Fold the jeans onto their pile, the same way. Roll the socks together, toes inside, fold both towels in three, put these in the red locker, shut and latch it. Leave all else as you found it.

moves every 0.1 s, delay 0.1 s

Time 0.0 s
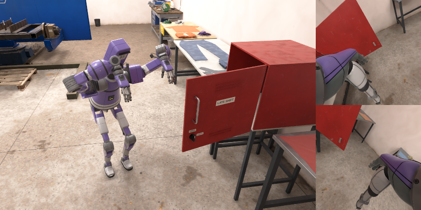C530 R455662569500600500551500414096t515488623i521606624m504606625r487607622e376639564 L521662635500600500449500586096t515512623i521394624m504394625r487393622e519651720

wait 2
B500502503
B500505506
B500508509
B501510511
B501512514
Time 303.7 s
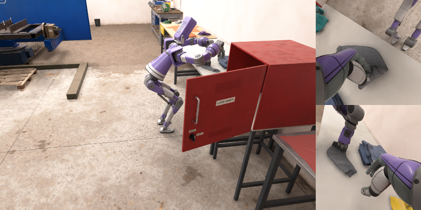C530 R665684823505600508551491585042t515518625i521575625m504575626r488576622e599664753 L649718904506588548510452587000t515456621i520443625m504445623r488447621e609672959

L500501492510496500500
L500502492512496499500
L500503491513495499500
L501503490513495499500
L501503489513496499500
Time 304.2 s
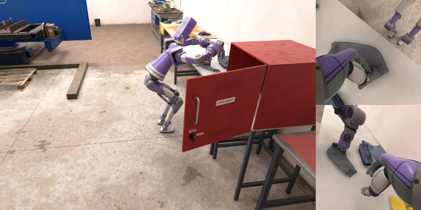C530 R665684823505600508551491585042t515518625i521575625m504575626r488576622e599664753 L649718900502575566503434575000t515456621i520443625m504445623r488447621e615668949

L501504489513496500500
L501507489513496500500
L502510489512496500500
L501510491510497500500
L501508493507498500500
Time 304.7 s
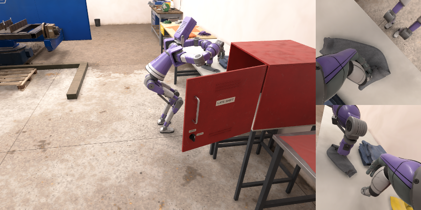C530 R665684823505600508551491585042t515518625i521575625m504575626r488576622e599664753 L650722895496559581498419559000t515456621i520443625m504445623r488447621e620668934

L501504496504499499500
Le501497496
L500500500500500500500
hold
hold
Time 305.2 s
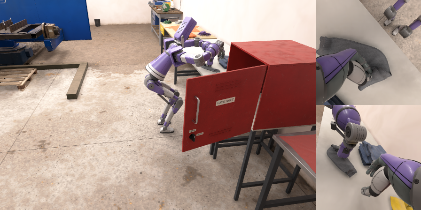C530 R665684823505600508551491585042t515518625i521575625m504575626r488576622e600665753 L650723894496556583497417556000t515456621i520443625m504445623r488447621e621668932

L500501499498500500500t501496499i500506499m500500501r500499500
L500501498496500500500t500505502i501500500m500496502r500494500
L500501498495500500500t500513503i500494501m500492502r500490500
L499501498494500500500t500510502i500496500m500495501r500494500
L499500499491500500500t500510501i500494500m500494500r500494500
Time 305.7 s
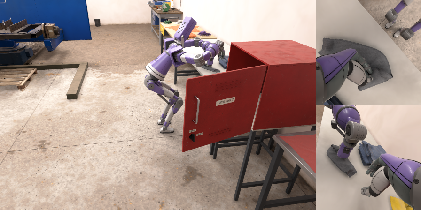C530 R665684823505600508551491585042t515518625i521575625m504575626r488576622e600665753 L650723893496561579497421561012t515466624i521439625m504439625r488439621e620669934

L500499499487500499500t500503500i500498500m500498500r500498500
L500499500485500499500t500504500i500496500m500496500r500496500
L500499500484500499500
L500499500485500500500t500503500i500497500m500497500r500497500
L500499500485500500500t500503500i500497500m500498500r500498500e491506521
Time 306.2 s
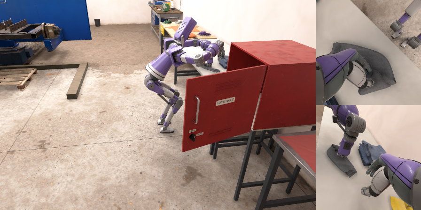C530 R665684823505600508551491585042t515518625i521575625m504575626r488576622e599665753 L650723892497580560496440580023t515472624i521435625m504434625r488434621e617672945

L500499501485500499500r500498500
L500499501484500499500t500502500m500498500r500498500
L500499501484500500500
L500499502483499500500t500501500i500499500r500499500
L500499502483499499500m500499500
